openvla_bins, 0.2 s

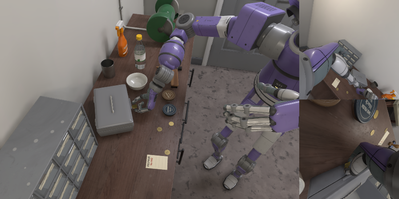R -70 34 1042, -89 26 37, 30 95 5, 15, tips 15 25 125, 15 67 125, 6 43 74, -9 40 66. L 218 -4 470, -53 -28 80, 80 -47 37, 96, tips 15 12 123, 21 -106 124, 4 -106 125, -13 -107 122. Camera 858, 0 -64 -77

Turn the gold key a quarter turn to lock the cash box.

128 128 128 128 128 128 22 128 134 129 128 124 128 128 128 128 128 128 128 128 128 128 128 128 128 255 128 128 128 128 128 128 128 128 128 128 128 128
